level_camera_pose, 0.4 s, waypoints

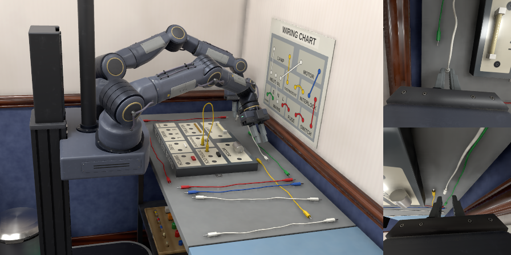R 315 686 1624, 32 78 -54, 86 0 51, 24. L 245 690 1913, 5 98 -18, -97 0 -26, 10. Base. Camera 750, 2 37 93, 100 -6 0
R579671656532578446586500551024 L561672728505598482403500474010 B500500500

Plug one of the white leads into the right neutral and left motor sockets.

R577676657532578446586500551025 L561672728505598481404500474000 B499500500
